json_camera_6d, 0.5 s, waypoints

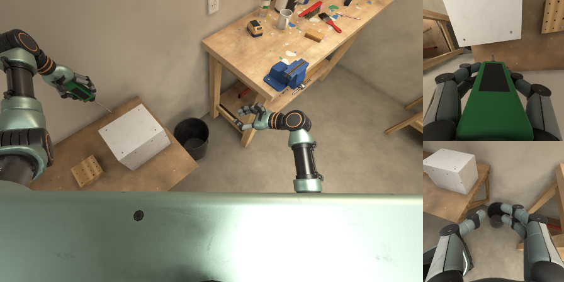R 114 -99 730, -70 -18 70, 50 -82 29, 26, tips 0 -22 146, 12 21 147, -12 22 147. L -509 -188 706, 13 31 94, -86 51 -5, 35, tips 0 26 145, 12 -26 146, -12 -26 146. Base. Camera 897, 0 -42 -91
{"right": {"position": [0.114, -0.099, 0.730], "rotation": [-0.516, -0.552, -0.655, 0.500, -0.815, 0.293], "gripper": 0.026, "thumb": [0.000, -0.022, 0.146], "index": [0.012, 0.021, 0.147], "middle": [-0.012, 0.022, 0.147]}, "left": {"position": [-0.509, -0.188, 0.706], "rotation": [0.498, 0.799, -0.337, -0.857, 0.513, -0.052], "gripper": 0.035, "thumb": [0.000, 0.026, 0.145], "index": [0.012, -0.026, 0.146], "middle": [-0.012, -0.026, 0.146]}, "base": [0.000, 0.000, 0.000]}

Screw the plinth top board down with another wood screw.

{"right": {"position": [0.114, -0.099, 0.729], "rotation": [-0.516, -0.550, -0.656, 0.500, -0.816, 0.291], "gripper": 0.027, "thumb": [0.000, -0.022, 0.146], "index": [0.012, 0.021, 0.147], "middle": [-0.012, 0.021, 0.147]}, "left": {"position": [-0.415, -0.233, 0.704], "rotation": [0.620, 0.714, -0.325, -0.784, 0.585, -0.208], "gripper": 0.020, "thumb": [0.000, -0.017, 0.120], "index": [0.012, 0.009, 0.131], "middle": [-0.012, 0.008, 0.131]}, "base": [0.000, 0.000, 0.000]}
